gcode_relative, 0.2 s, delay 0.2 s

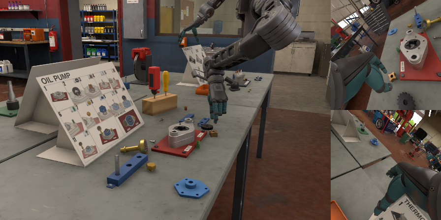R 355 -418 309, 0 0 -100, 100 0 0, 96, tips 15 -12 123, 21 106 124, 4 106 125, -13 107 122. L 252 385 67, 0 0 -100, 17 -98 0, 21, tips 15 -21 124, 16 -72 125, 6 -44 74, -10 -40 66. Base. Camera 363 1449 417, 7 -95 -29, -100 -8 1

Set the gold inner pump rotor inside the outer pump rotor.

T2 G91 G1 X0.0 Y10.8 Z-11.9 A0.0 B0.0 C-1.9 S21.3
